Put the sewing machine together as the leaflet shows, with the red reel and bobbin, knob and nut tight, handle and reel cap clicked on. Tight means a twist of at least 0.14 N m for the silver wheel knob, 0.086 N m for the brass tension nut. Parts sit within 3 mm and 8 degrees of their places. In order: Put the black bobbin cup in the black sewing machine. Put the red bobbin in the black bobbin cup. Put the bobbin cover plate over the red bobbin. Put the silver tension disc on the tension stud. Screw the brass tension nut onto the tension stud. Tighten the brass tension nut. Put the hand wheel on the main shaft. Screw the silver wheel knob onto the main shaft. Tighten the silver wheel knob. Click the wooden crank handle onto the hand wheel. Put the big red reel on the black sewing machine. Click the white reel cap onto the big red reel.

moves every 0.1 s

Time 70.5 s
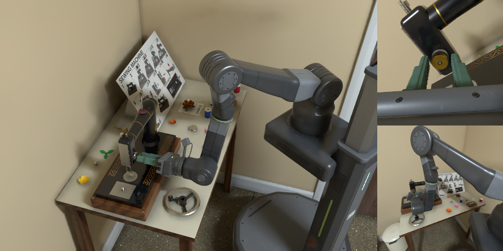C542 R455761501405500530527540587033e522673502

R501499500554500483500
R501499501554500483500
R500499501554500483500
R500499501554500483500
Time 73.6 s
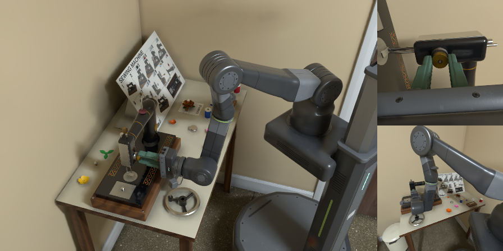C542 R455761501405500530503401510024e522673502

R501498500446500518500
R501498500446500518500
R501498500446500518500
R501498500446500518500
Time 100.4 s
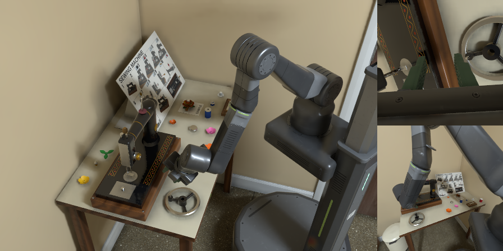C542 R482780495466585540575551457042e543651490

R516509492490490479500
R516508491488489480500
R515508490487488482500
R514508491486489485500
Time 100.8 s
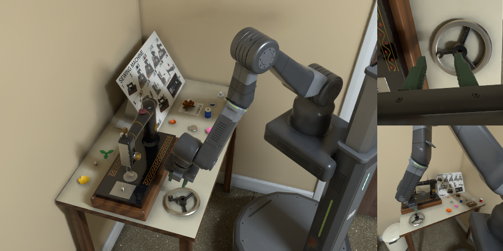C542 R488783491484596522590523464042e543649493

R513508491485490487500
R511508492487491490500
R508508494490493493500
R506507497494496496500
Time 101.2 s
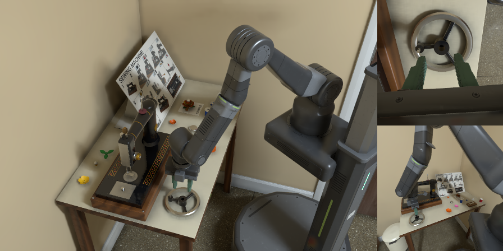C542 R492787487499600501597502475042e540649497

R503505499497498498500
hold
hold
R501500501
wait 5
R500500501
hold
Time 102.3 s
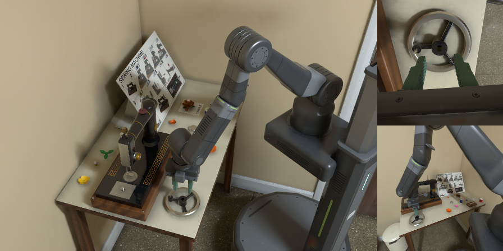C542 R493789487500600500597500476042e539650497

hold
R501499501
R501501501
R500504501
R500509500
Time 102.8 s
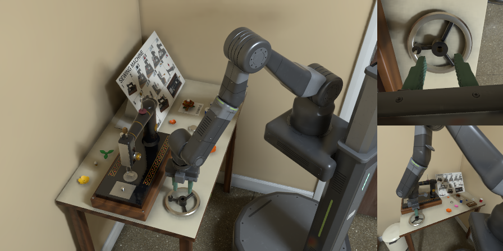C542 R493790487500600500597500476042e538651497

R500515500
R500520501
R500522501500501500500
R500520500
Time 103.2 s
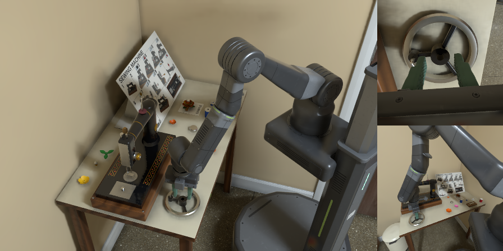C542 R492799487500600500597500475042e535657495

R500516500
R500511501
R501506501
hold
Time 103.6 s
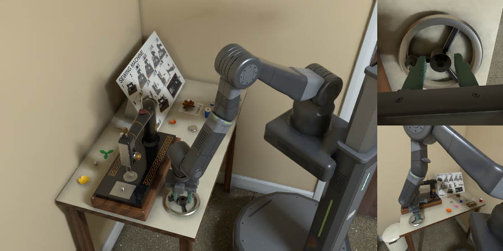C542 R492804487500600500597500475042e533661493

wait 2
R500500501500500500460
R500500501500500500460
R501500500500500500460
R501499500
hold
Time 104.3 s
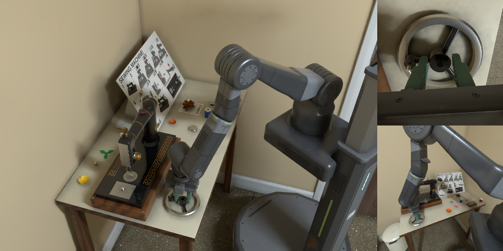C542 R492804487500600500597500475031e533662493

R500499501500500500490
R500496501500500500490
R501491501500500500490
R501481502500501500500
